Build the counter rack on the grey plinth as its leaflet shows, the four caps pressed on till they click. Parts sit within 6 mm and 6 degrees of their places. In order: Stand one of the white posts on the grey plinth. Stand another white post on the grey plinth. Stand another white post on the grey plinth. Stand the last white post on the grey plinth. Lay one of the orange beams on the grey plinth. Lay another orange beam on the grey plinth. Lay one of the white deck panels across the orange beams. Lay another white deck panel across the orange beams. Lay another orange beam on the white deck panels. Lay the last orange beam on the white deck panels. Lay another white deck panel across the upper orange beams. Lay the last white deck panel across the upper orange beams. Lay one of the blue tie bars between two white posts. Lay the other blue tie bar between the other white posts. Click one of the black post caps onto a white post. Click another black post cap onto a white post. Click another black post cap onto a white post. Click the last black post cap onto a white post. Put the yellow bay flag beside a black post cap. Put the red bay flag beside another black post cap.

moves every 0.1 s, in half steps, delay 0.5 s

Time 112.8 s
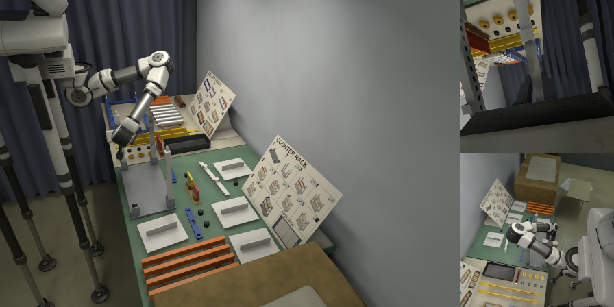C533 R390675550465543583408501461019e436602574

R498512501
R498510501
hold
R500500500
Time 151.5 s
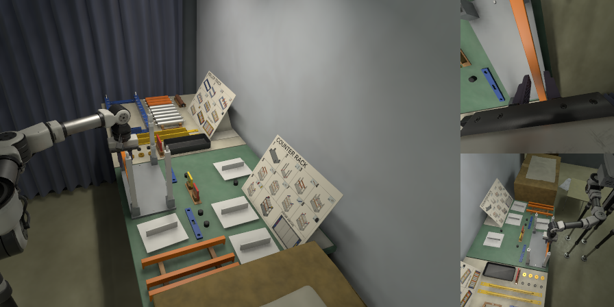C533 R404687514499600500408499460027e345629445

B501505500
B502512500
B503516500
B502512500
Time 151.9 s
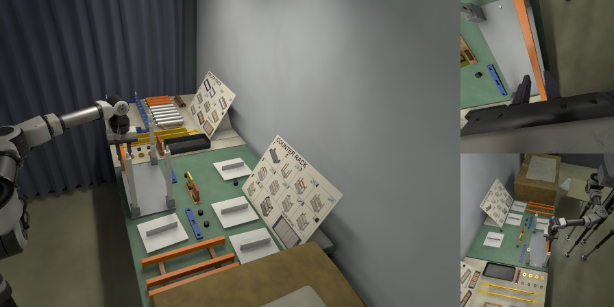C533 R404681514499600500408499460027e345627445

hold
R500496497502500499500
hold
hold
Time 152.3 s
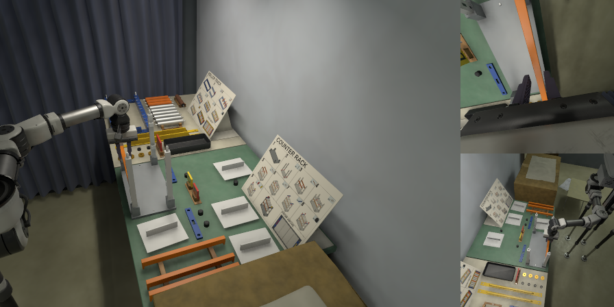C533 R403681517499600500408499460027e345627449

hold
hold
hold
R513472481500510500505
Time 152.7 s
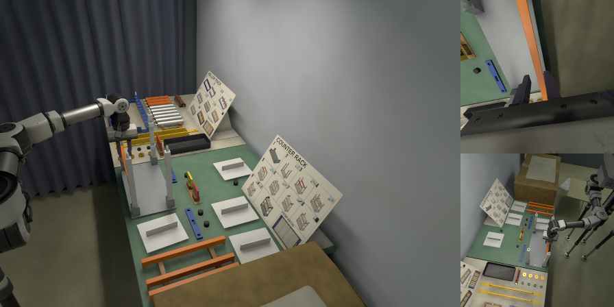C533 R403681518499600501408500460027e344627450

R530444462500520500500
R543420446500528500500
R545414439500530500500
R549410437500532500500
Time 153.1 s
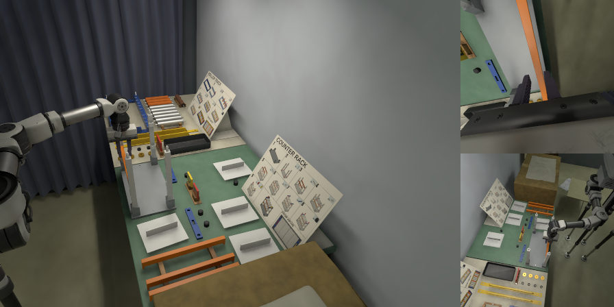C533 R403681518499600501408500460027e344627450

R547412435500532500500
R553420429498534501500
R558434423497536500500e515444494
R565462415499538498500e517452496
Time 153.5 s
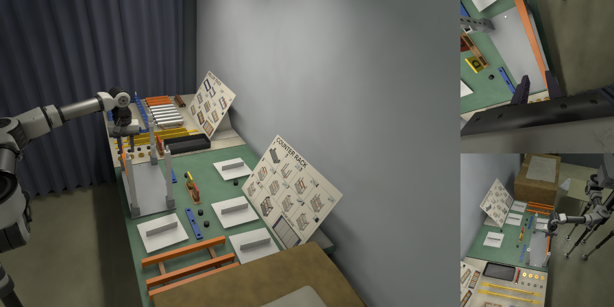C533 R410668509500600501403500476032e343620449

R567492411499538498500e514476500
R566524410500538500500
R564546414500536500500
R563558415500534500500
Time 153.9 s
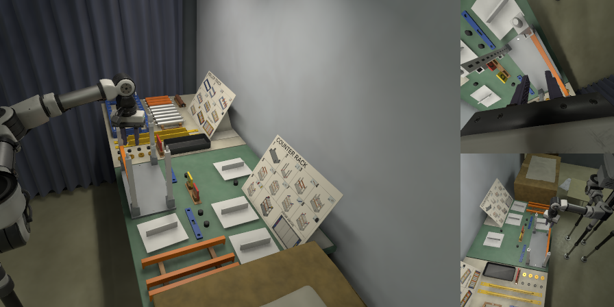C533 R419653497499600501400499496032e344613448

R562562418499532498500
R562562418499532498500
R562562418499532498500
R561562416500532500500
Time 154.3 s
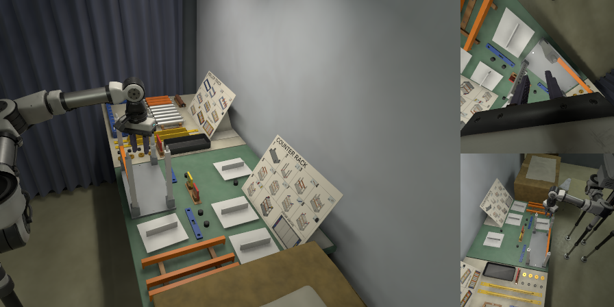C533 R433653479500600502403499523032e348608448

R561562416500532500500
R559562417500532500500
R560562419499532498500
R562562418499532498500
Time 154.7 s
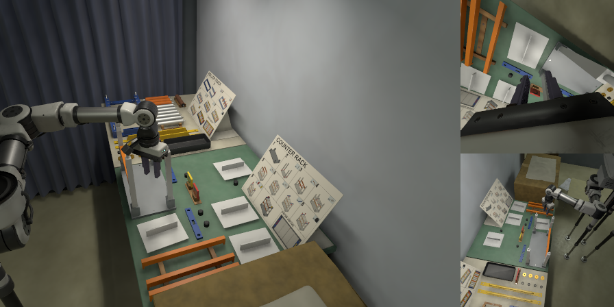C533 R445665463500600502410500544032e354613452

R562562418499532498500
R561562416500532500500
R559562417500532500500
R559562417499532498500
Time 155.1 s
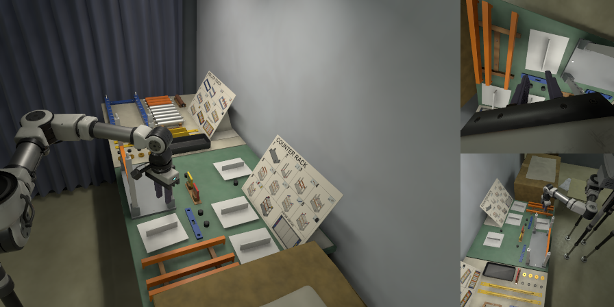C533 R457678446500600502422499563032e366618456

R559562420499532498500
R555564428500528497500
R547566438502524499500
R529558461500514500500
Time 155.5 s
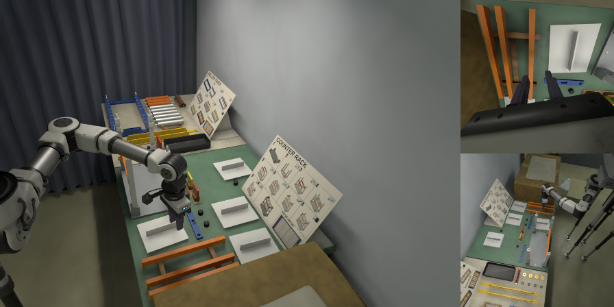C533 R470690430501600501438499579032e382624458

R513544481499506498500
R503524498
hold
hold
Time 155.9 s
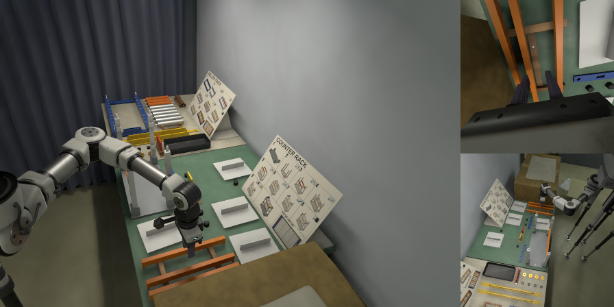C533 R481703414502600501456500590032e400631457

hold
hold
R498522501501502502500
R497544502501502504500e505528497
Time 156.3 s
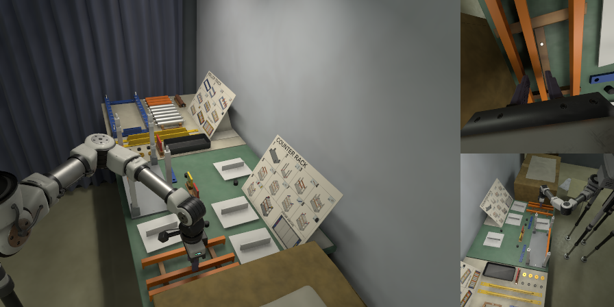C533 R484711411502600501460500592032e406636455

R497550500
R500536500
R500520500
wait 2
R500498500500500500468
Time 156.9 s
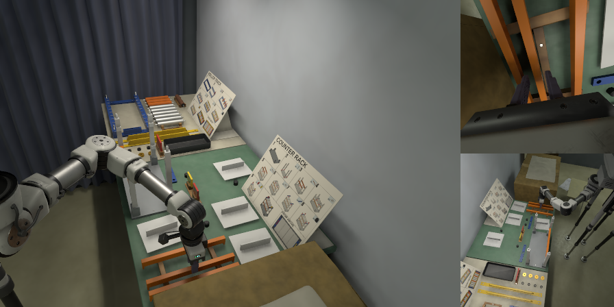C533 R484715411501600501461499592032e407638455

hold
hold
hold
hold
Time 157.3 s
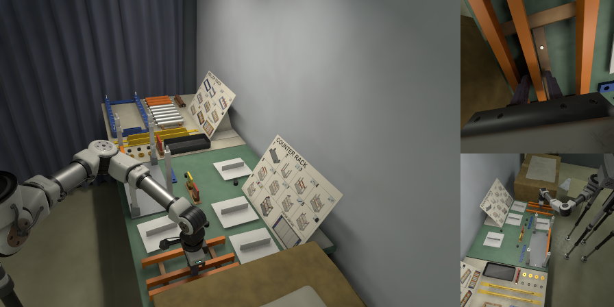C533 R484720411500600501461499592032e407641454

hold
hold
hold
R500464500
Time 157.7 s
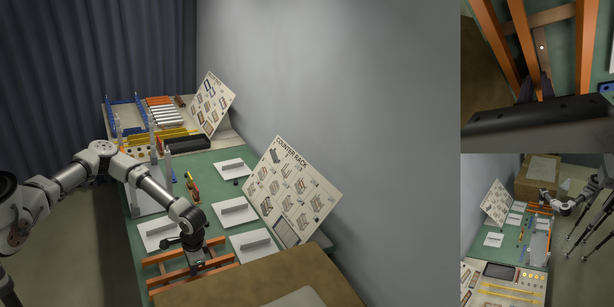C533 R484720411500600501461499592016e407641455

R500432510500496500500
R499422544500486500500
R497442583500474500500
R496460610500466500500
R495470616501464502500e455486509
R496472617501464502500e463494506
R496474617500464500500e467492506
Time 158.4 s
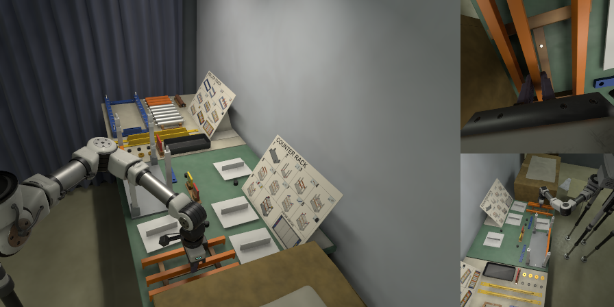C533 R484714411501600501460499592015e407637455

R495474618502464499500
R495476618502464499500
R496474617501464502500
R496474617501464502500
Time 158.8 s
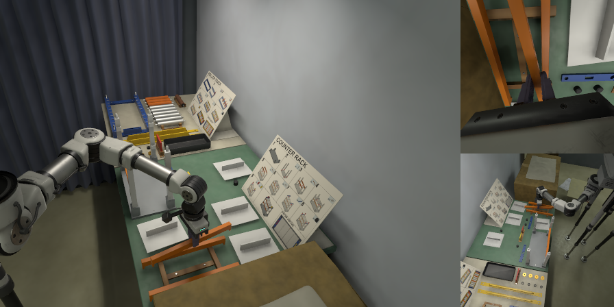C533 R483704433500600501439499579015e396632458

R495474616501464502500
R495474618502464499500
R496474617502464499500
R496474617503464500500
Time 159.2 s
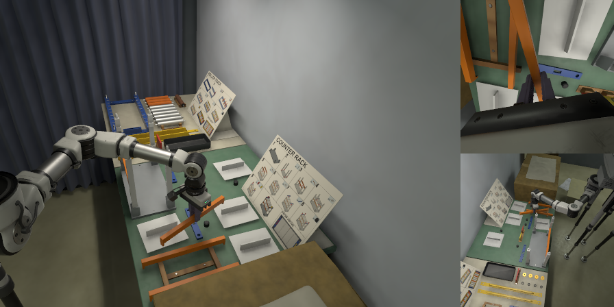C533 R482699454500600501423499564015e392630458

R494472617501462502500
R488472616501462502500
R473472612502460499500
R456472604503460500500
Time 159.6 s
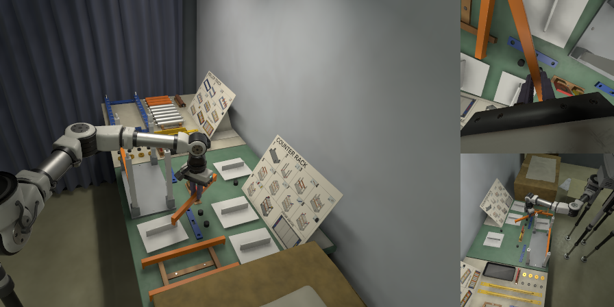C533 R481694477499600500410499543015e393628458

R433470593503460500500
R418470579503460500500
R404472565503462500500
R400476555500464500500
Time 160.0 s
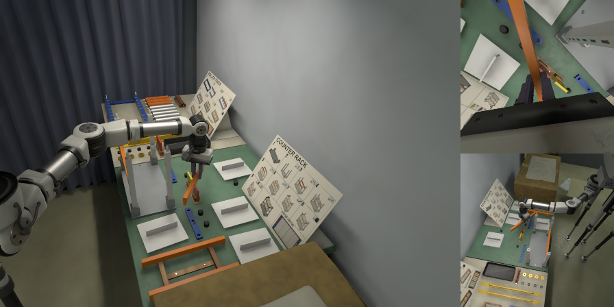C533 R479688501498600500402498518015e401627457

R403490546500468500500
R414508538500472500500
R447526522501482502500
R478532510
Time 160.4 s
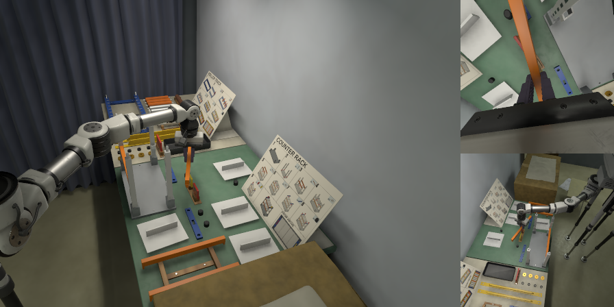C533 R467683519499600500400499490015e403625456

R498522501
R500510500
hold
hold
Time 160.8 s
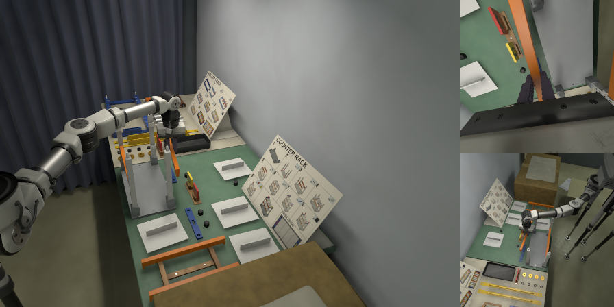C533 R448681529499600500405499468015e393625458

hold
R491496497500500497500
R481492494499500496500
R476492490499500496500
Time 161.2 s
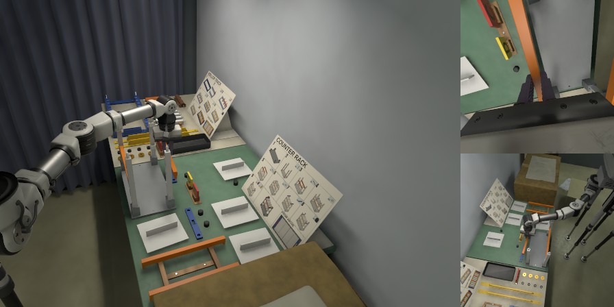C533 R445685530498600501406499465015e392627458

R481496487
R484500487499496498500
R483500490500494500500
R480500492500492500500
R481502494
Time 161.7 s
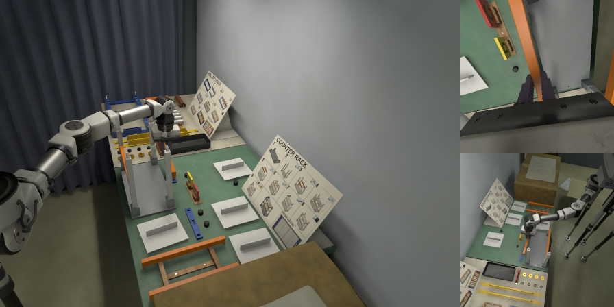C533 R443685530499600501406500465015e388626458

R485502496
R496500498
R500498500500498500500
hold
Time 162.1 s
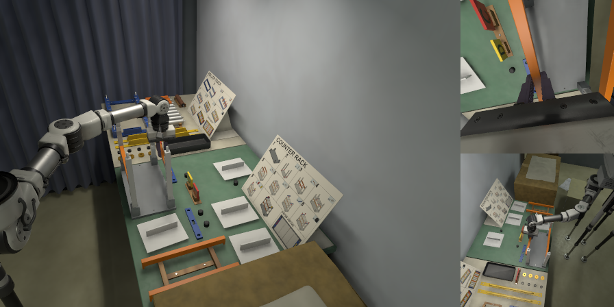C533 R440685528501600501407501463015e381626459

hold
R500500500
R500504500
R500508500
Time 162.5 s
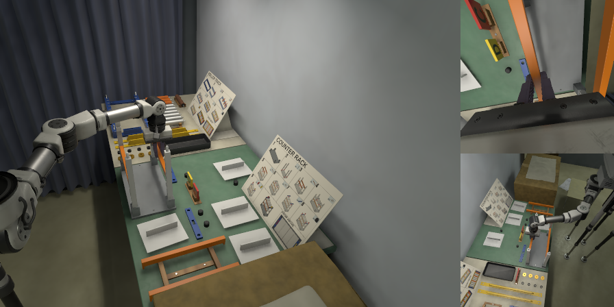C533 R437685527501600501408501461015e377626458

R500512500
R500512500
R500512500
R500510500
